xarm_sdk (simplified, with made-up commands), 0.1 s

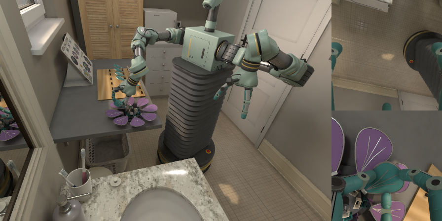R 640 -39 85, 34 -34 -88, -30 -92 24, 42, tips 0 -28 146, 26 15 147, -26 14 146. L 373 478 275, 0 0 -100, 40 -91 0, 142, tips 0 82 147, 71 -41 147, -71 -41 147. Base. Camera 1003 750 645, -55 -60 -58, -78 62 9
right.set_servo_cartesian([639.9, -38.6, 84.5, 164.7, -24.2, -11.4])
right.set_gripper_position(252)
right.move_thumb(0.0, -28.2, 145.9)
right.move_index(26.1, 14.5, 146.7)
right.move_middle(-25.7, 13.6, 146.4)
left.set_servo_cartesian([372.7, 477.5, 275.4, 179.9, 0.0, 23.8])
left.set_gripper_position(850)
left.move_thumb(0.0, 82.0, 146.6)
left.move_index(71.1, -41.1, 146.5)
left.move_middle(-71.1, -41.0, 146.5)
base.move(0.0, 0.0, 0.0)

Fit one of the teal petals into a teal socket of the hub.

right.set_servo_cartesian([639.9, -38.8, 82.4, 164.7, -24.2, -11.4])
right.set_gripper_position(165)
right.move_thumb(0.0, -18.8, 142.6)
right.move_index(11.0, 6.3, 140.5)
right.move_middle(-12.1, 6.8, 141.0)
left.set_servo_cartesian([372.6, 477.5, 275.5, 180.0, 0.0, 23.8])
base.move(-0.2, -0.2, 0.0)
